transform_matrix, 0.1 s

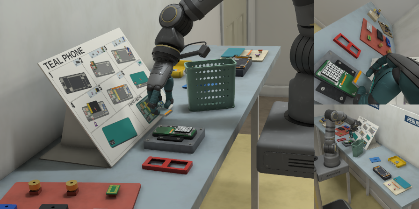R 379 231 69, 1 0 -100, 20 98 0, 15, tips 14 20 91, 14 57 93, 5 38 52. Base. Camera 14 1137 440, 36 -87 -34, -93 -36 -7
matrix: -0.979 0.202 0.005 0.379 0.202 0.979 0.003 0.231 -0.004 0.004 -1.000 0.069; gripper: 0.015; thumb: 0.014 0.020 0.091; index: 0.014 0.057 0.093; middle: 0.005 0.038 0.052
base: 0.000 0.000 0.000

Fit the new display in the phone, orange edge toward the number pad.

matrix: -0.999 0.038 0.000 0.373 0.038 0.999 0.011 0.237 0.001 0.011 -1.000 0.056; gripper: 0.000; thumb: 0.014 0.025 0.089; index: 0.015 0.050 0.090
